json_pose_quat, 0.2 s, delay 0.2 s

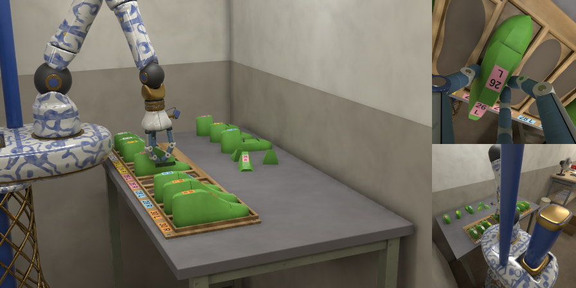R 339 -162 915, 4 -2 -100, 2 -100 2, 32, tips 0 -46 148, 9 9 146, -10 8 147. Base. Camera -111 -1886 1456, 33 90 -27, 94 -35 -2
{"arm": {"position": [0.339, -0.162, 0.915], "rotation": [0.011, 1.000, 0.010, 0.021], "gripper": 0.032, "thumb": [0.000, -0.046, 0.148], "index": [0.009, 0.009, 0.146], "middle": [-0.010, 0.008, 0.147]}, "base": [0.000, 0.000, 0.000]}

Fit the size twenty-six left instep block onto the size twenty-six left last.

{"arm": {"position": [0.339, -0.161, 0.902], "rotation": [0.011, 1.000, 0.011, 0.021], "gripper": 0.017, "thumb": [0.000, -0.031, 0.145], "index": [0.007, -0.002, 0.143], "middle": [-0.009, -0.002, 0.144]}}
